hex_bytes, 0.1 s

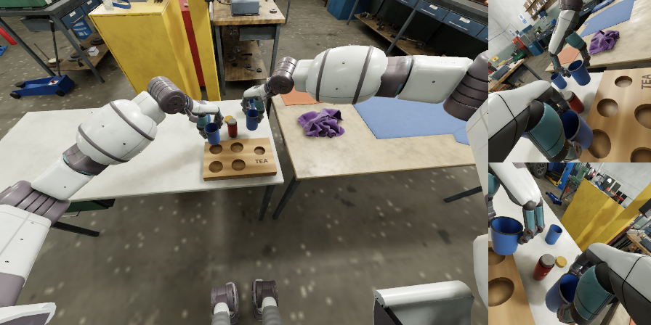R 41 511 602, 0 100 1, -66 0 75, 55, tips 22 18 153, 30 95 154, 5 91 155. L -142 515 511, 0 100 1, -60 0 -80, 54, tips 21 -19 153, 30 -95 155, 6 -92 154. Base. Camera 1444, 0 84 55, 100 0 0

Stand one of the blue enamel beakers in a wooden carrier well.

84979F8067FE7FD7EDA9780080080080080080080080080084683E826800800800AA4800800800800800800800800800800800800
